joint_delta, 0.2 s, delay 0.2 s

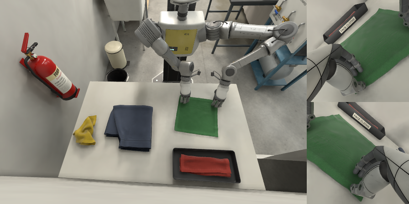R joints 124 25 -123 131 53 -60 146, 509 49 19, 3 0 -100, 100 -2 3, 25, tips 15 30 134, 25 71 135, 7 71 135, -11 71 131. L joints 96 84 -119 141 28 -47 93, 531 249 19, 3 -1 -100, -97 23 -3, 23, tips 15 -31 134, 25 -71 136, 6 -70 136, -12 -72 131. Torso joints 555. Base. Camera 1043 -111 919, -48 -6 -87, -6 100 -4

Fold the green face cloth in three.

R473511520491501479474488t501505500i500493500m500492500r500492500 L498493502489503505500484t501493500i500508500m500510500r500508500 B500500500
